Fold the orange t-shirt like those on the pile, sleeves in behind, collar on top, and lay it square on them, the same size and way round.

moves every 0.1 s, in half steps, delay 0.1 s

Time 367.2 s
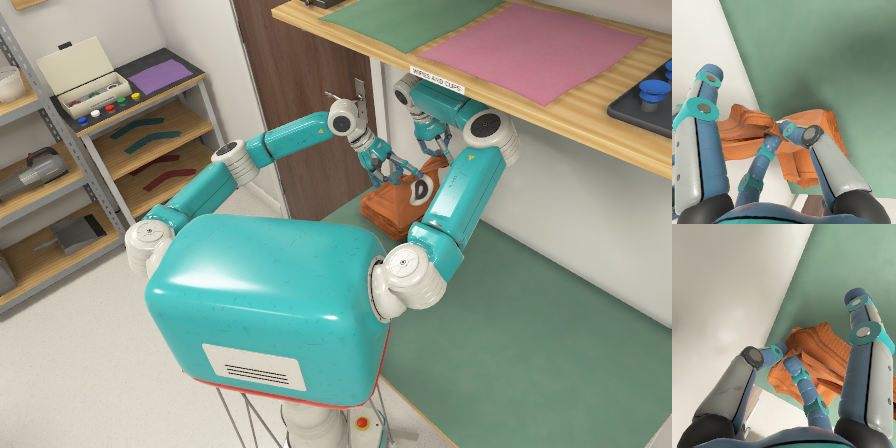C543 R543714532532594507409533473000t500495624i575500622m500508621r425500622e557660464 L512715510552584485449517416000t500502623i575500622m500489623r424500622e415691514

R512504480 L510502481501500502500
R505500488 L507502489
hold
hold
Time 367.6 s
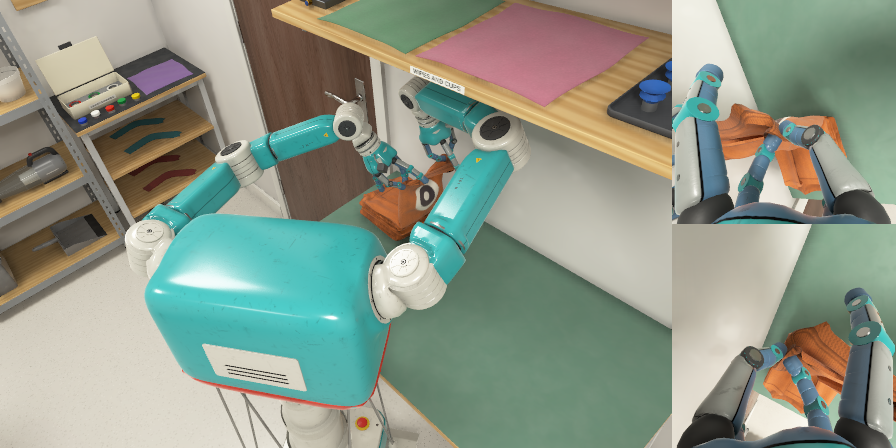C543 R544715530532595506409532473000t500495624i575500622m500508621r425500622e560660462 L513716508552584485449517416000t500502623i575500622m500489623r424500622e416691513

hold
hold
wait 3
R497498503 L496498501
R492500509 L491498508499500498500
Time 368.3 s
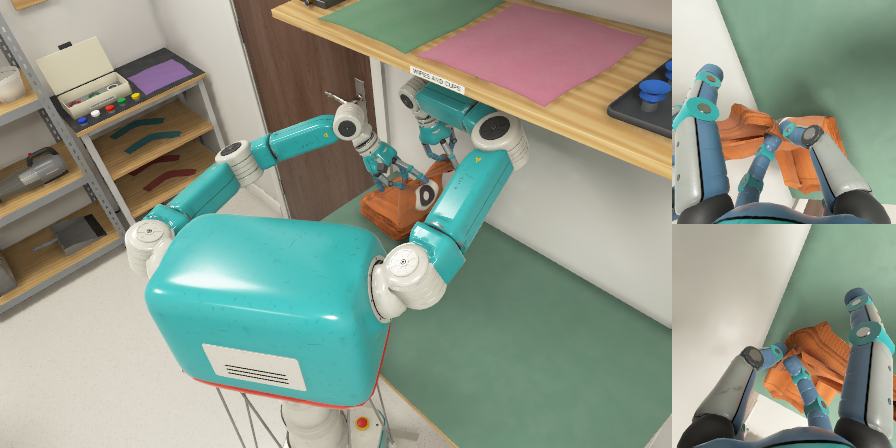C543 R544715530532595506409532473000t500495624i575500622m500508621r425500622e559660462 L513716508552584485449517416000t500502623i575500622m500489623r424500622e416691513

R487502513499500498500 L487500513497500497500
R486502517 L486502517497500497500
R485502520499500496500 L484504518497502497500
R484504521 L483504520497502497500
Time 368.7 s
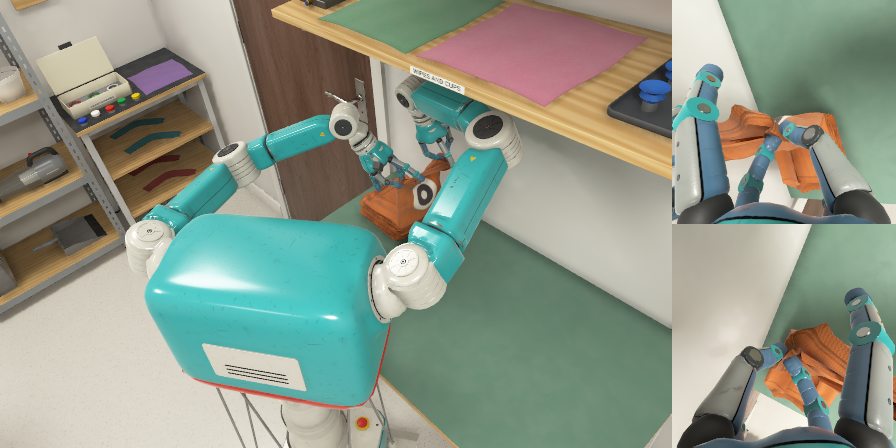C543 R542716534533594505409533473000t500495624i575500622m500508621r425500622e555661466 L511716511553583484449516415000t500502623i575500622m500489623r424500622e412693515

R481506521499500496500 L481506521496500495500
R480510522 L481508524496500495500
R481510524497500497500 L479510525496500495500
R481512524497500497500 L479512525497500497500
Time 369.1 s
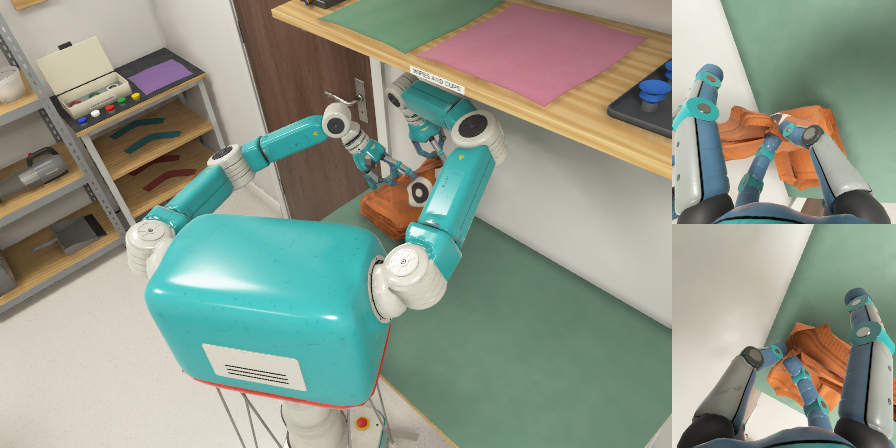C543 R538718539535594504410535473000t500495624i575500622m500508621r425500622e549664472 L507718516556581481449515415000t500502623i575500622m500489623r424500622e408696517

R479516525499500496500 L479514525497502497500
R479518525 L481518524497502497500
R481520524502500496500 L481522524499500496500
R481522524502500496500e461514522 L481524524499500496500
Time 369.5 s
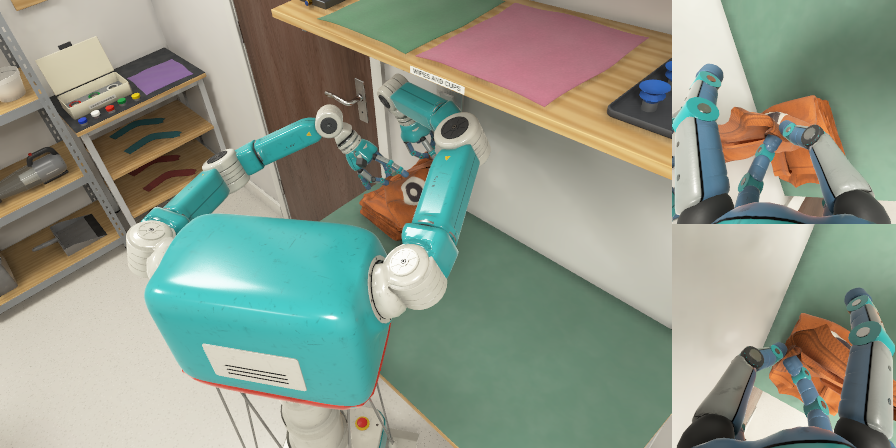C543 R534722544537593503411536472000t500495624i575500622m500508621r425500622e543667476 L503722521557579479449515416000t500502623i575500622m500489623r424500622e404699518

R480524522499500496500 L482524523497500497500
R481524521500500497500 L481524521497500497500
R484526518502500496500 L483526520
R486524517505500496500 L486526517503500500500
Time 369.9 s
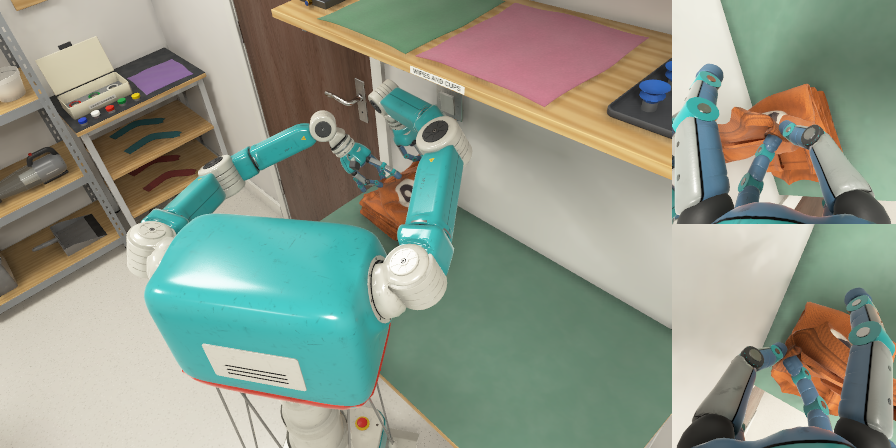C543 R530728550540592503412539472000t500495624i575500622m500508621r425500622e533672481 L499729527560577478449515415000t500502623i575500622m500489623r424500622e399705519

R487524516 L487524516504498499500
R489524515504498499500 L489524515504498499500
R487522513504498499500 L489524512504498502500
R489522512504500499500 L489522512504498502500
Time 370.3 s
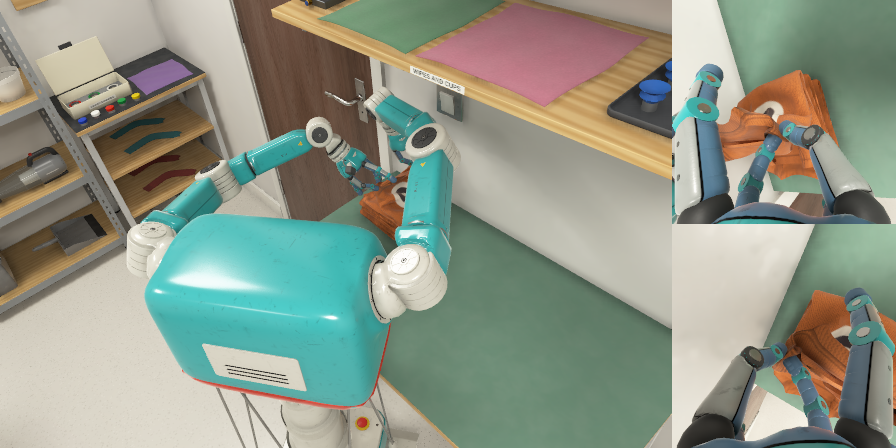C543 R527734553541591505413541473000t500495624i575500622m500508621r425500622e529677483 L496734531560578480450517415000t500502623i575500622m500489623r424500622e397708519

R489520509504500499500m500475482 L489520509504500499500
R492516506 L491518508504500499500
R494514505503498497500 L494514505
R495512504 L497510503
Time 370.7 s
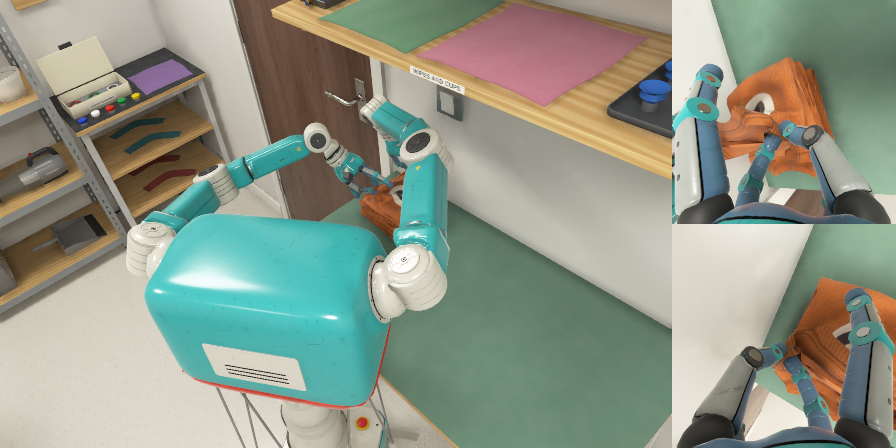C543 R525739556542591507413542474000t500495624i575500622m500508621r425500622e526680484 L494739533560578483450519415000t500502623i575500622m500489623r424500622e395710518

L498506501
hold
hold
hold
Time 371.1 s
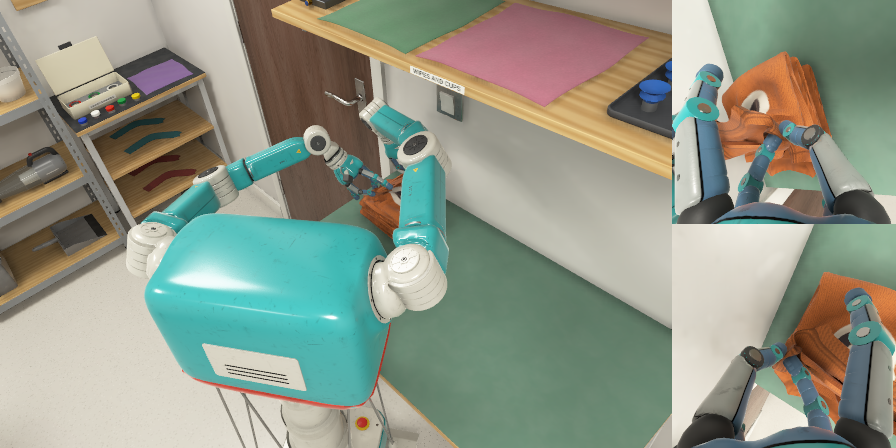C543 R525740556542590508414543474000t500495624i575500622m500508621r425500622e525681484 L494741534560578483451519415000t500502623i575500622m500489623r424500622e395710518

hold
R498498501 L497496500499500498500
R495498504 L495498504497500497500
R492500506502500499500 L492500506493498495500
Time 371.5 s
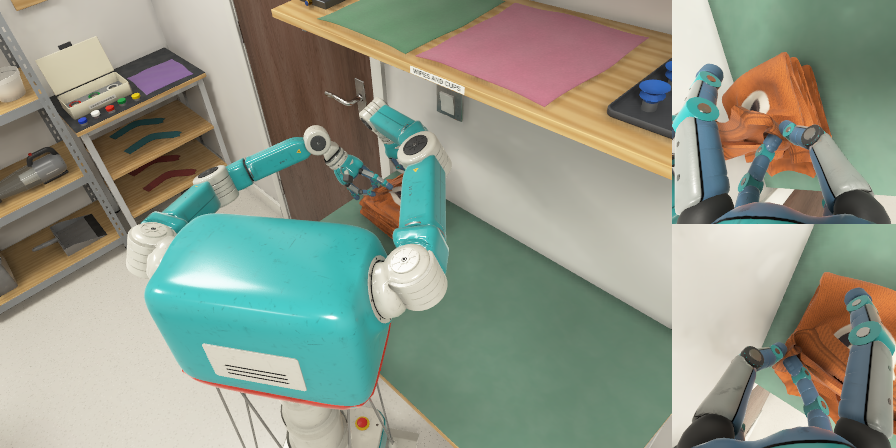C543 R525740557542590508414543473000t500495624i575500622m500508621r425500622e524682484 L494741534560578483451519415000t500502623i575500622m500489623r424500622e394711518

R494500508 L492500509491500495500
R494502508503502497500 L491500511491500495500
R492502509 L492502509491500495500
R491502511503500497500 L491504511491500492500
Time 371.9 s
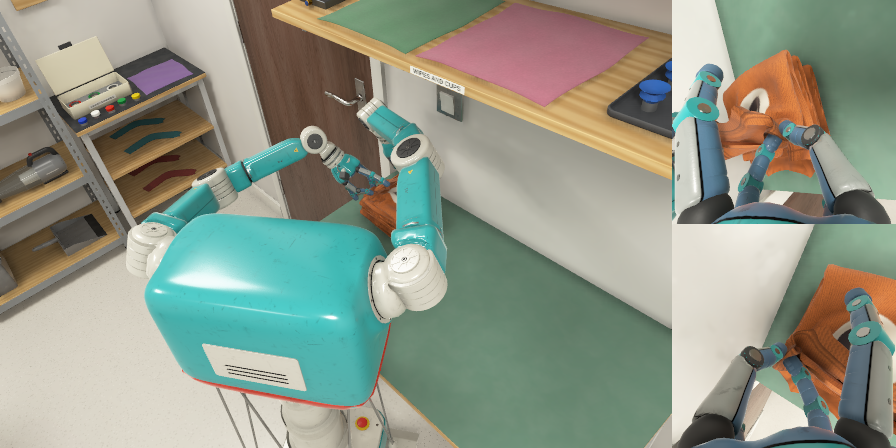C543 R523741559543590509414544475000t500495624i575500622m500508621r425500622e520684485 L492741536563574478452515414000t500502623i575500622m500489623r424500622e393713518

R491502511 L491504511488500492500
R491504508503500497500 L491506511488500492500
R491506508503500497500 L492506509488500492500
R494508508503498497500 L491508508486500493500
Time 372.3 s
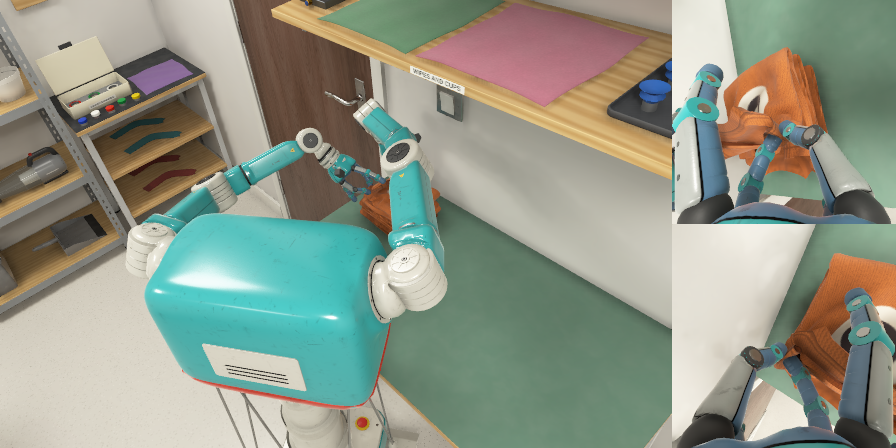C543 R521742561545589511415546476000t500495624i575500622m500508621r425500622e514687485 L490743539568568471452511413000t500502623i575500622m500489623r424500622e392716517

R492508506503498497500 L492508506488500495500
R494506505 L495508507491498495500
R495504504502500499500 L495506507491498495500
R495504504503500497500 L494504505492500496500
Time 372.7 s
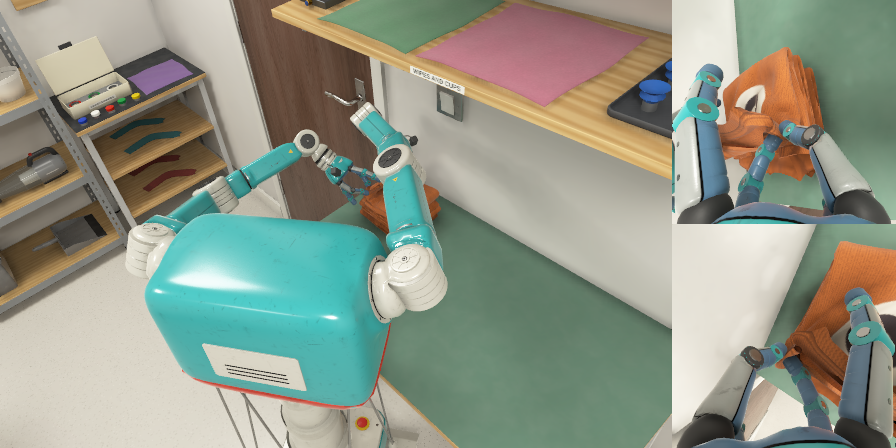C543 R520745563546588512415547475000t500495624i575500622m500508621r425500622e511689485 L489745540570563467453506412000t500502623i575500622m500489623r424500622e393718516

R497504503 L497504503493500498500
hold
R499498498 L499498498499500498500
hold
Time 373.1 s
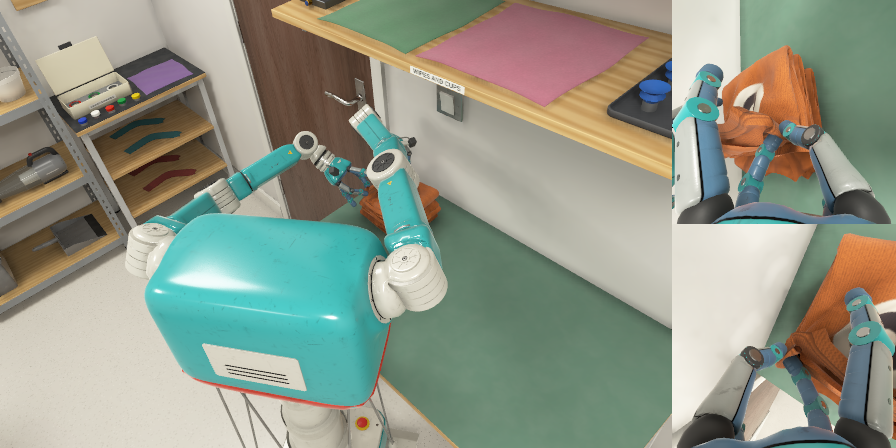C543 R520746563547588513416548476000t500495624i575500622m500508621r425500622e508691485 L489746541572560464453502412000t500502623i575500622m500489623r424500622e393719516

hold
R503492495498500501500 L502492496503500503500
R505484491 L505484491505500503500
R508478488497500503500 L507478486507500505500
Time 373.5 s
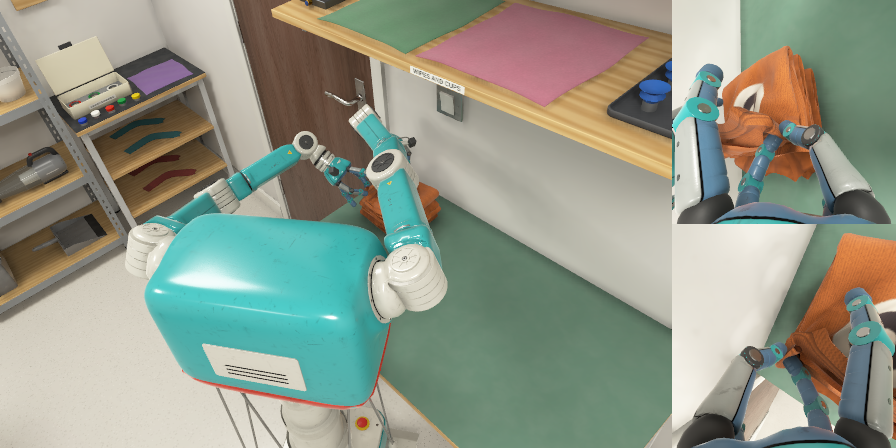C543 R520745563546588512416548476000t500495624i575500622m500508621r425500622e511689485 L489745541571560464453503412000t500502623i575500622m500489623r424500622e393718516

R510476487 L508476485508500506500
R508472485497502503500 L510472484509502505500
R512468483497502505500 L512470483511502507500
R513468481495500507500 L512468480512500508500
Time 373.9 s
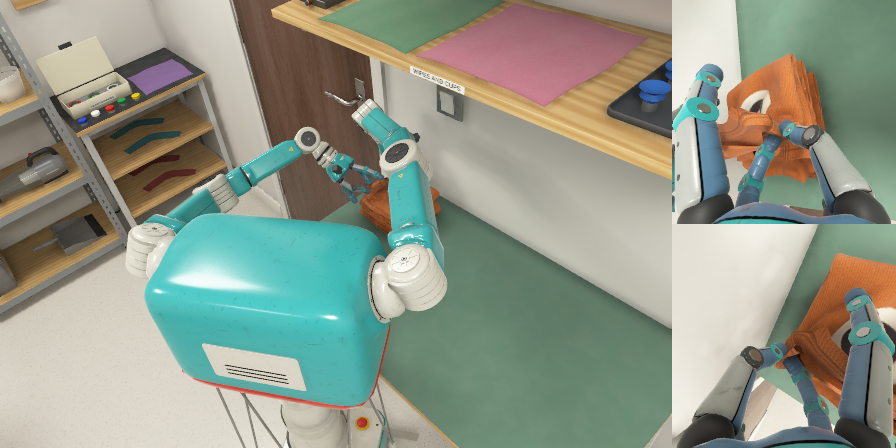C543 R522740560544589510415546475000t500495624i575500622m500508621r425500622e518684485 L491741538568565468452506412000t500502623i575500622m500489623r424500622e393714517

R516466479494500505500 L513464478512500508500
R515464477495502504500e532466492 L515464477511500507500e511480504
R515462477495502504500 L516464476511502507500e515478503
R516460476 L517462473511502507500e515474503
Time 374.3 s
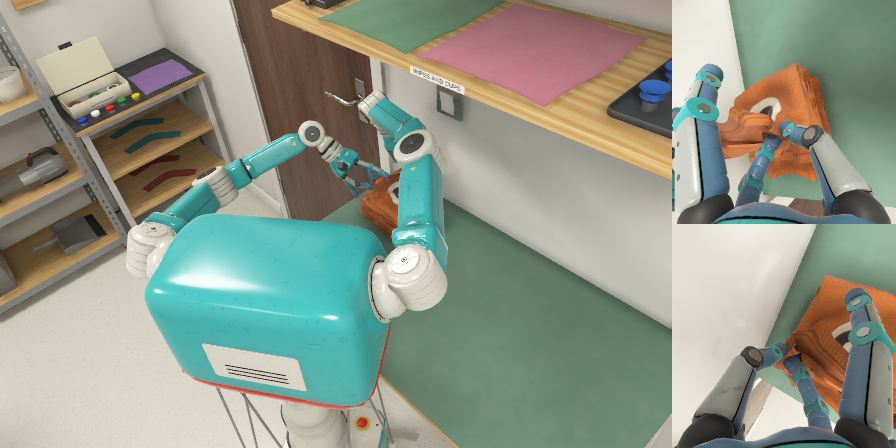C543 R525733556541591507413542474000t500495624i575500622m500508621r425500622e526677483 L494734534564572474452511413000t500502623i575500622m500489623r424500622e395709518

R518460475498500504500 L517460473508502506500
R518458475498500504500 L518458472507500505500
R519460473495500504500 L518458472507500505500
R520460471 L520458471507502505500
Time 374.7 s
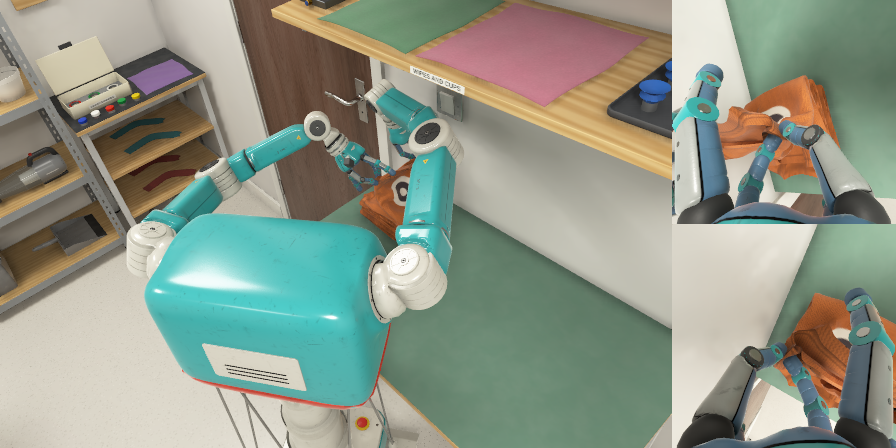C543 R529725551539592505412539473000t500495624i575500622m500508621r425500622e534670480 L498726528561576478451514414000t500502623i575500622m500489623r424500622e399703519

R520460471498502504500 L520462471508502506500
R521462469498502504500 L520462468507500505500
R523462468497500503500 L521460466504500505500
R523462468497500503500 L521462466504500505500
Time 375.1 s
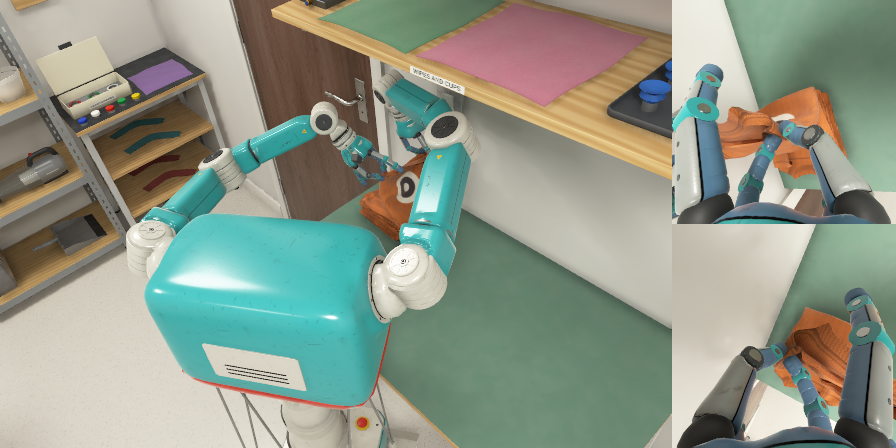C543 R533718546537593504411536473000t500495624i575500622m500508621r425500622e540666476 L502719523558579481450516415000t500502623i575500622m500489623r424500622e403698519

R523466468498500504500 L523466465504500505500
R523474465 L523474465503500503500
R523484468498500501500 L523484468503500503500
R521494469497502503500e528488477 L521494469
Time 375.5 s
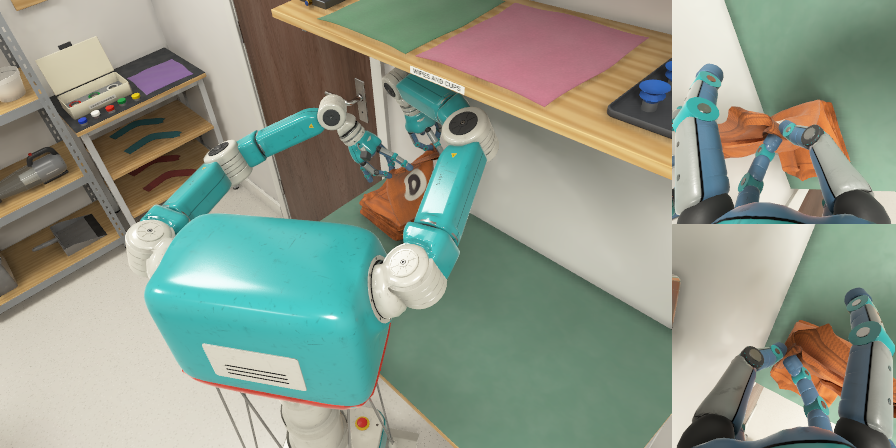C543 R539712538535594503410534473000t500495624i575500622m500508621r425500622e550661470 L507712515555582483449517416000t500502623i575500622m500489623r424500622e410691516

R520502471 L520502471
R520506471 L520506471498500501500
R518508472 L518508472
R518510475498500501500 L515510474
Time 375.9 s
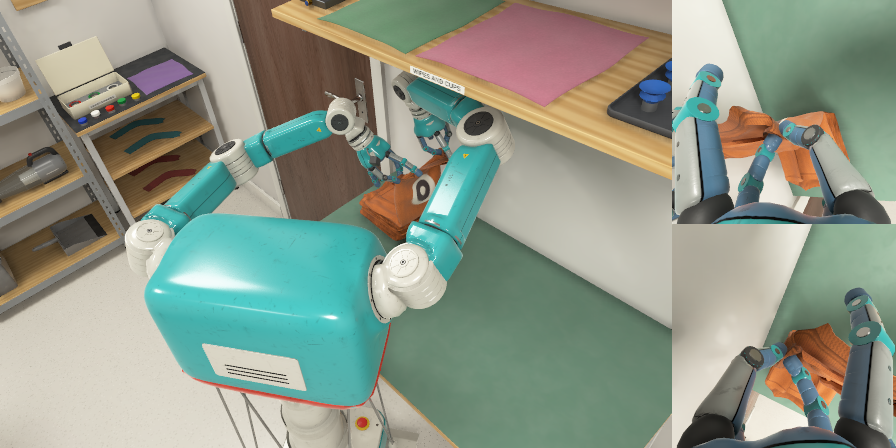C543 R543713532534594501410533473000t500495624i575500622m500508621r425500622e556660465 L512713510554582483449516415000t500502623i575500622m500489623r424500622e414691514

R515512477 L515512477
R510512481 L512512483
R510510484 L510512484
R505506491 L504506489
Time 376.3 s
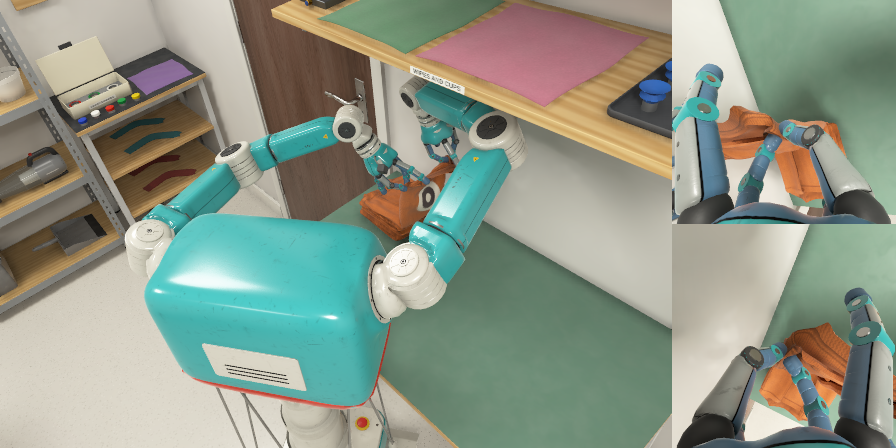C543 R546716528533594500409532473000t500495624i575500622m500508621r425500622e560661462 L515716505554582483449516415000t500502623i575500622m500489623r424500622e416692513

R501500494
hold
hold
hold
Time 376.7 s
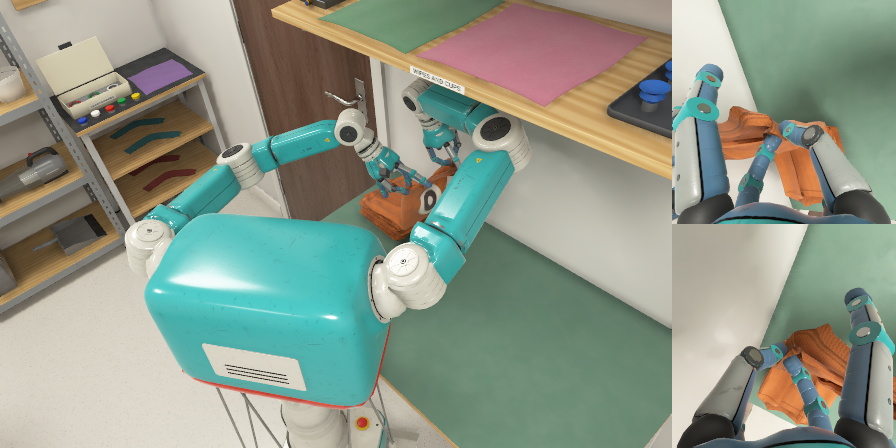C543 R547717527533594500409532473000t500495624i575500622m500508621r425500622e560661462 L515717505554582483449516415000t500502623i575500622m500489623r424500622e417692513

hold
hold
R495498504 L495498504498500501500
R492498509 L492498509497500500500
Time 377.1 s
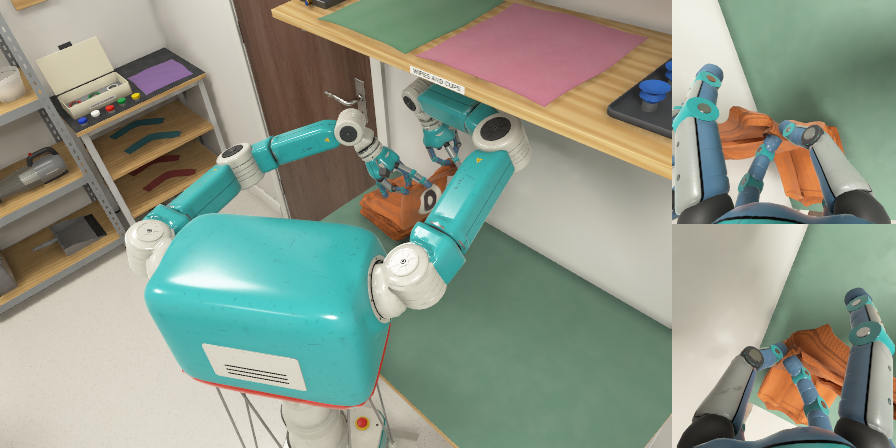C543 R547717527533594500409532473000t500495624i575500622m500508621r425500622e560661462 L515717505554582483449516415000t500502623i575500622m500489623r424500622e416692513

R487498513 L487498513497502497500
R484498516500500497500 L486498514497502497500
R483500517499500496500 L486500517497500497500
R483500520 L484500518497500497500
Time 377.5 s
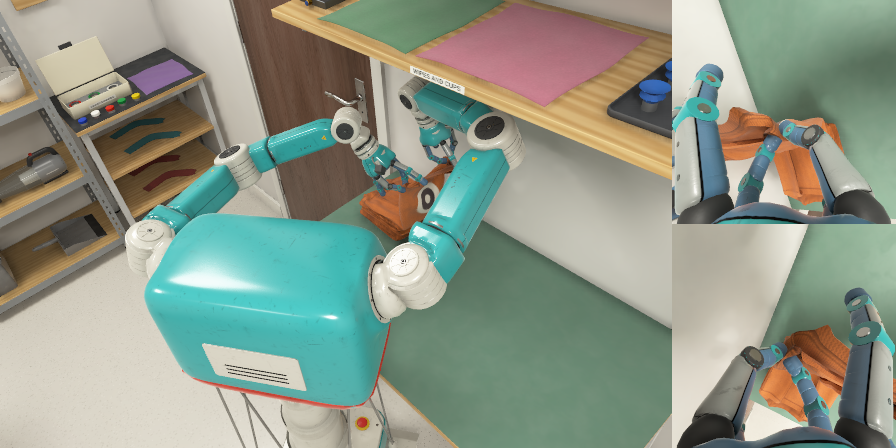C543 R544717531534594500410533473000t500495624i575500622m500508621r425500622e556662466 L513717508555581480448514415000t500502623i575500622m500489623r424500622e413694515

R484502521500500497500 L481502521496502495500
R482502523499500496500 L481504524496502495500
R481504524499498496500 L479504525496500495500
R479504525499498496500 L479504525495500497500
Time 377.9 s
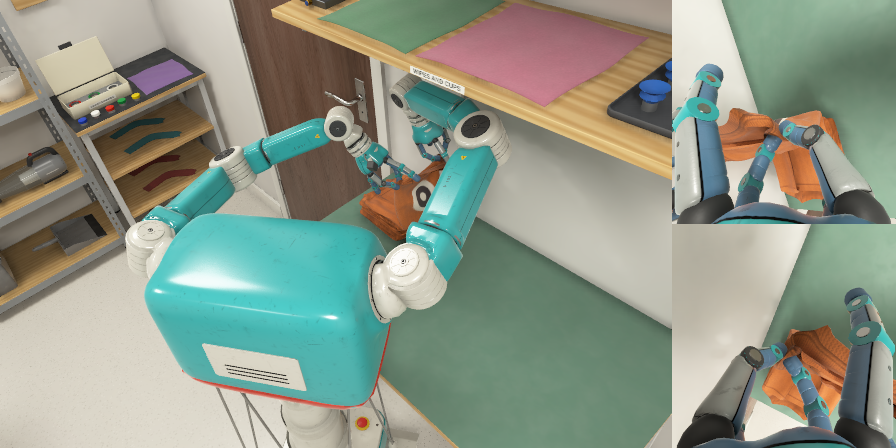C543 R540718536537593499411535472000t500495624i575500622m500508621r425500622e550664471 L509719513557579478448514415000t500502623i575500622m500489623r424500622e408697516

R478506524499500496500 L479506525493502495500
R476508525501500494500 L479508528493500495500
R476510528501500494500 L479512528492500494500
R479514528501500494500 L478514526492500494500
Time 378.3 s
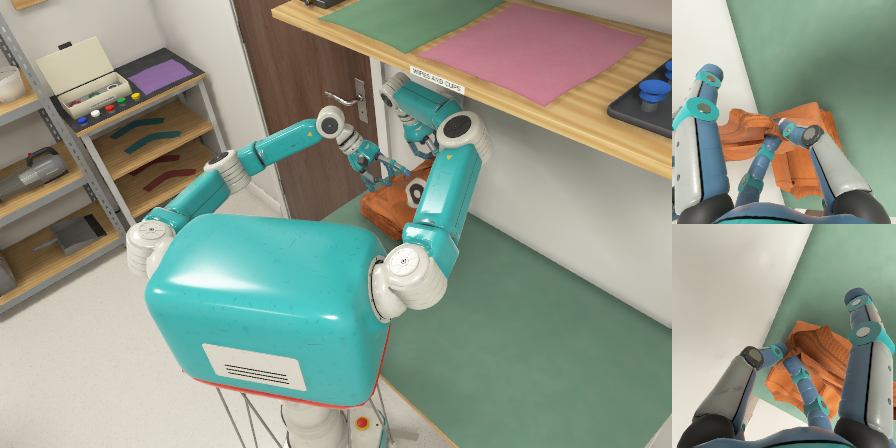C543 R536720542540592499412538472000t500495624i575500622m500508621r425500622e541667476 L504721519560576474449511415000t500502623i575500622m500489623r424500622e404701518

R479516525501500494500 L478518526492500494500
R479518525501500494500 L479518525492500494500
R479520525501500494500 L481520524492498494500
R481520524 L482520523492498494500
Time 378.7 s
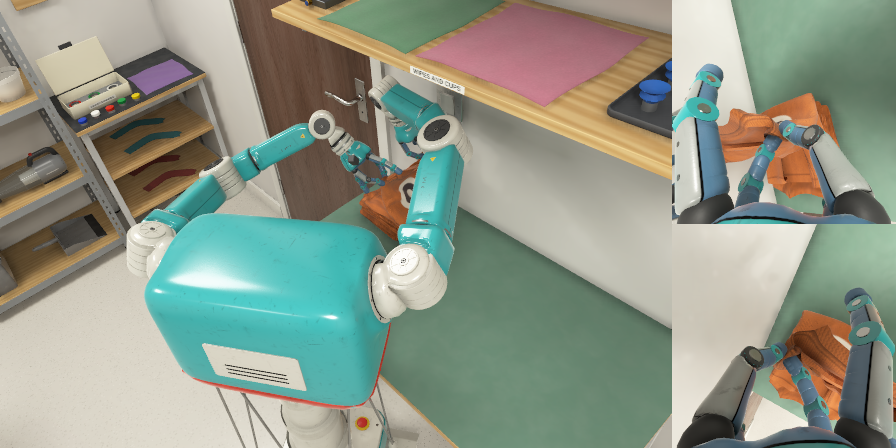C543 R531724548543590498413541472000t500495624i575500622m500508621r425500622e532672481 L500725525564571469449508414000t500502623i575500622m500489623r424500622e399706518

R483520520502500496500 L484520521493500495500
R484520516 L484522518495500497500
R486520514503498497500 L486522517495498497500
R487520516505498496500 L489522515495498497500
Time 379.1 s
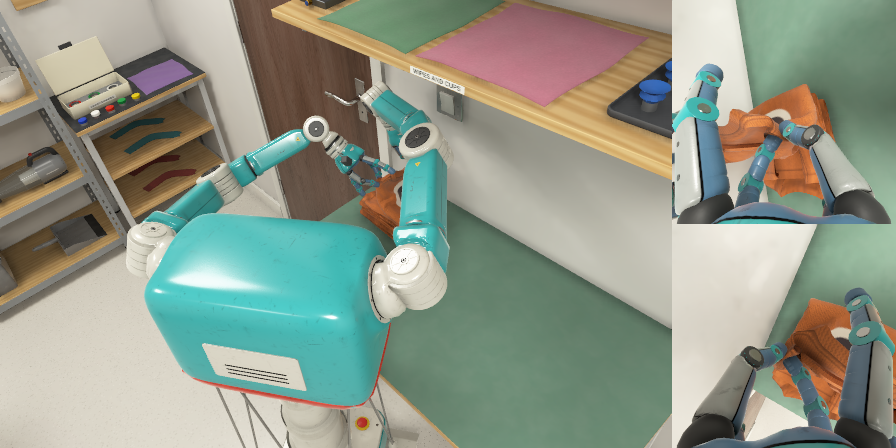C543 R528729552545589499414543472000t500495624i575500622m500508621r425500622e524677484 L496730530566567466450506414000t500502623i575500622m500489623r424500622e397710518

R487520513 L489520512
R491520511503500497500 L491520511497500497500
R492518509 L492520509497498497500
R492516506503498497500 L492516506496498498500
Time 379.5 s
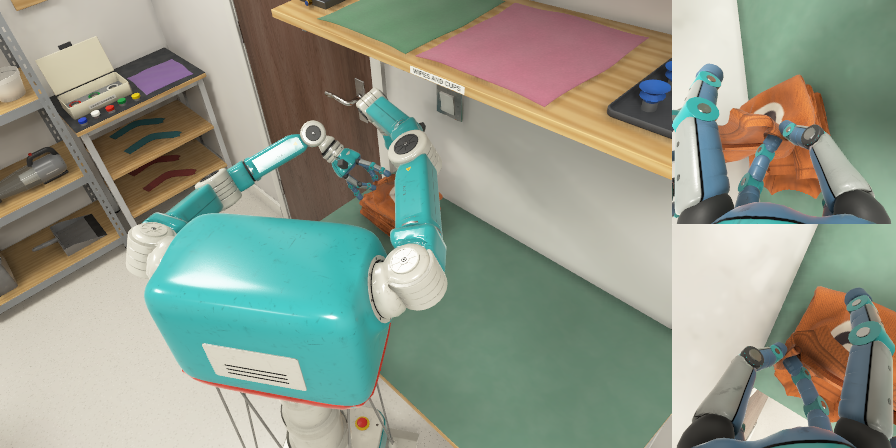C543 R526734555547588501415546473000t500495624i575500622m500508621r425500622e518682485 L494735533568564465451504413000t500502623i575500622m500489623r424500622e395714517

R494514505 L492514506496500498500
R495510504 L495510504
R496504501 L498504501
hold
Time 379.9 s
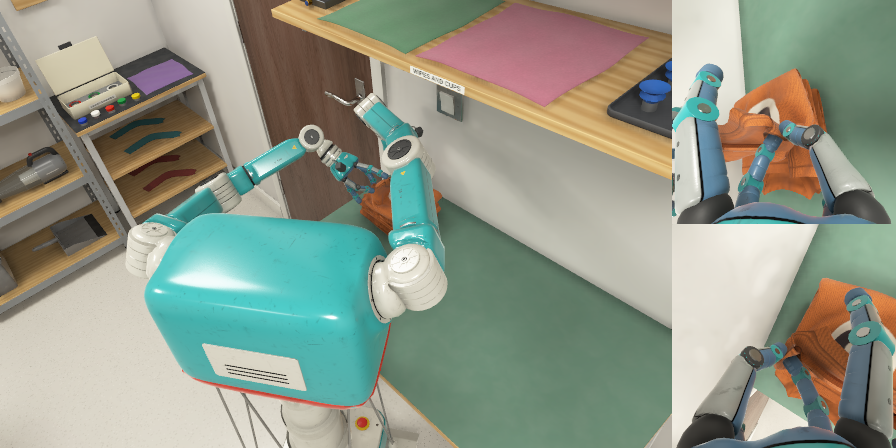C543 R525738557548588502416546472000t500495624i575500622m500508621r425500622e516684485 L493738534569563463451503413000t500502623i575500622m500489623r424500622e395715517

hold
hold
R498500501502500499500 L497500500499498498500
R497502503503500500500 L496504501497498500500
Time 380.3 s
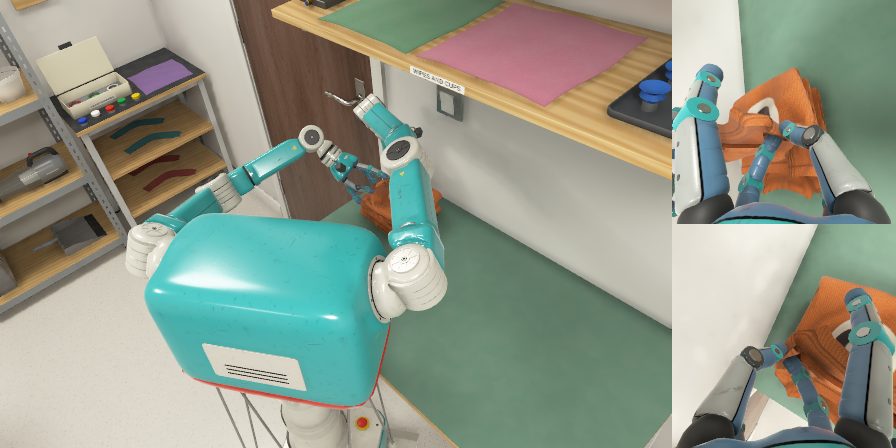C543 R524738557548588503416547473000t500495624i575500622m500508621r425500622e516684485 L493739534569562464452503413000t500502623i575500622m500489623r424500622e395716516

R494506505503500500500 L494506505494498499500
R495506507504500499500 L494506508494498499500
R494510508504498499500 L491508508494496499500
R492510506506498501500 L491510508494496499500
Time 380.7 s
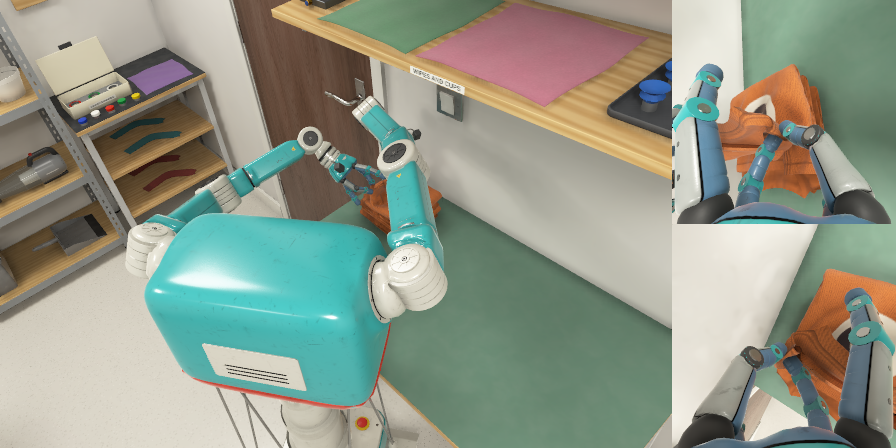C543 R523740558548587505416548473000t500495624i575500622m500508621r425500622e514686485 L492740536570561462453500412000t500502623i575500622m500489623r424500622e395716516

R491510508506500501500 L492512509493496498500
R494508508504500499500 L492510509493496498500
R491510508504498499500 L492510509496496498500
R494508508506498498500 L491508508496496498500
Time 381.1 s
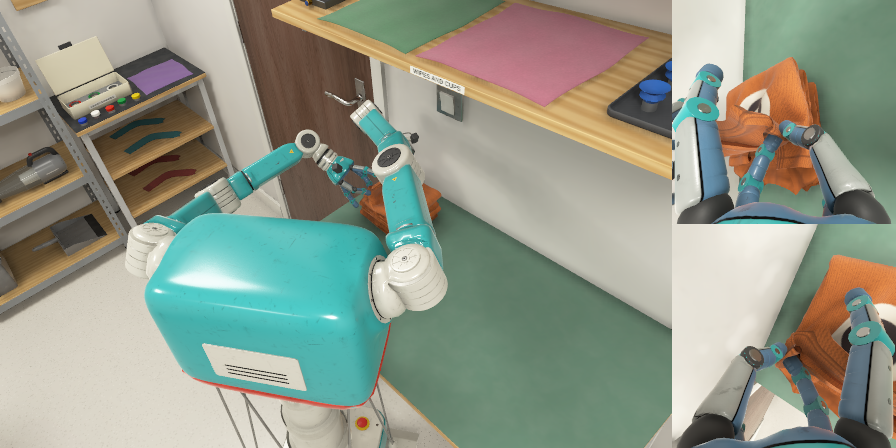C543 R522743561548587508416548474000t500495624i575500622m500508621r425500622e510689485 L490744538572558462456496410000t500502623i575500622m500489623r424500622e394719516

R495506507504500499500 L494506505494498499500
R495502504503500500500 L495504504
R496500501 L498500501
hold
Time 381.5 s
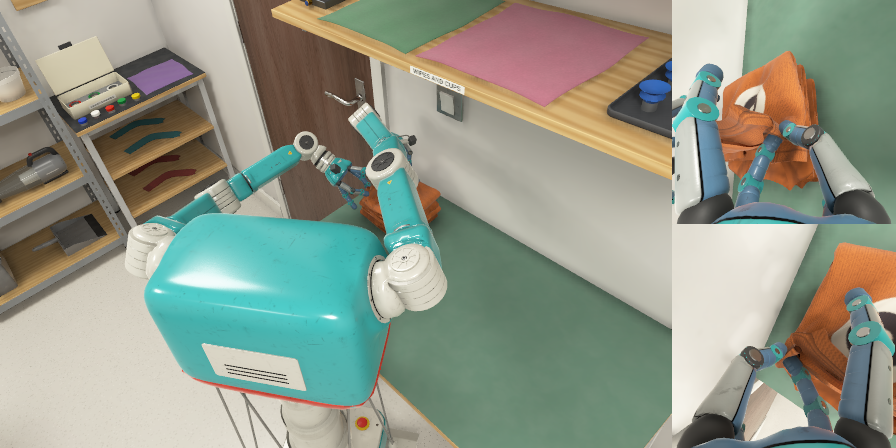C543 R521744562548587510417549475000t500495624i575500622m500508621r425500622e508691485 L489745539572557461456494410000t500502623i575500622m500489623r424500622e394719515

L499496498500498500500
hold
hold
Rt500522484
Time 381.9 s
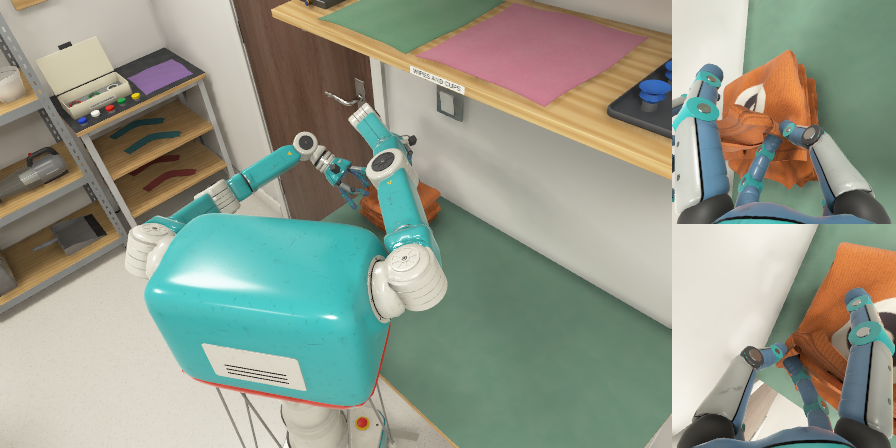C543 R521744562548587510417549475000t500495624i575500622m500508621r425500622e507691485 L489745539573557462457494410000t500502623i575500622m500489623r424500622e393720515

Rt500516488i504500498m500481487r496500498 L499496498t500486489i504500498m500523485r496500498
Rt500500495i511500494m500496496r488500494 L496496498t500502496i511500494m500507494r489500494
Rt500487499i516500491m500511502r483500490 Lt500516499i516500491m500493499r483500489
R499494498t500484500i514500491m500515503r485500490 L496498498t500518500i514500491m500488501r485500490
Rt500484501i511500492m500518504r490500492 L496498498t500518501i511500492m500485503r488500491
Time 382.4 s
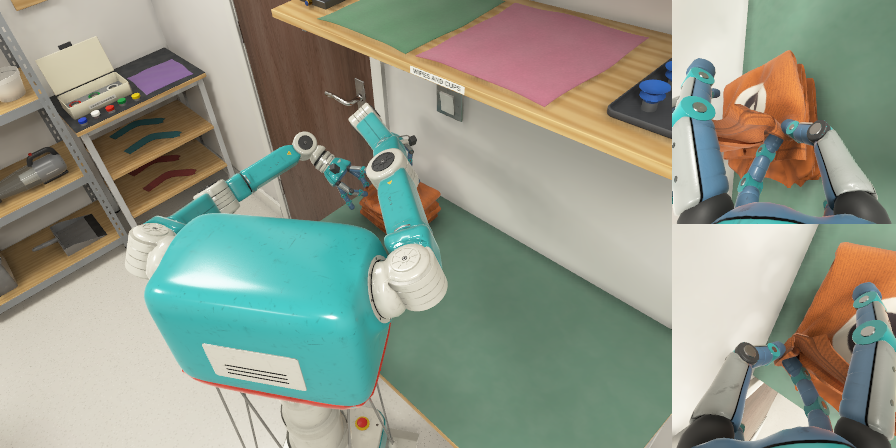C543 R521744562548587510417549475008t500488622i587500616m500510621r412500616e507691485 L489745540573557462457494410008t500511622i587500616m500489621r413500616e393720515

Rt500492501m500510502r494500494 L496498498t500509501i507500494m500491502
R500496497t500498500i505500496m500503500r494500495 L497496500t500502501m500497501
R500492497t500501500 L496494501t500499500
R500488500501500502500i503500497r497500497 L494492502
